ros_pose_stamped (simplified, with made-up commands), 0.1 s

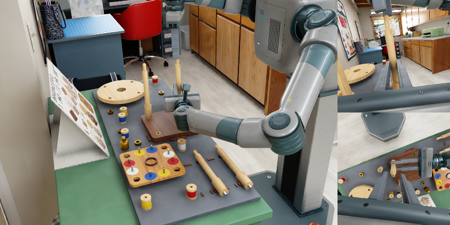R 499 -39 287, 0 0 -100, 48 88 0, 36. L 498 -38 148, -25 -97 -1, -97 25 0, 19. Base. Camera 917 1204 749, -25 -84 -48, -95 31 -5
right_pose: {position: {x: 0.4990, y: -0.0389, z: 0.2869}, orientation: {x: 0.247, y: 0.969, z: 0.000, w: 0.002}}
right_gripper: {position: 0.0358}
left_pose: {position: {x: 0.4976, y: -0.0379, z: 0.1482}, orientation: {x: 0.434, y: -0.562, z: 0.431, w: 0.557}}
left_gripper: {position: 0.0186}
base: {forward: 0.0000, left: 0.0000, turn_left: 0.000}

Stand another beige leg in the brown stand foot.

right_pose: {position: {x: 0.4957, y: -0.0389, z: 0.2670}, orientation: {x: -0.064, y: 0.998, z: 0.000, w: 0.001}}
left_pose: {position: {x: 0.4977, y: -0.0376, z: 0.1484}, orientation: {x: 0.434, y: -0.562, z: 0.431, w: 0.557}}
left_gripper: {position: 0.0000}
base: {forward: 0.0000, left: 0.0001, turn_left: 0.000}
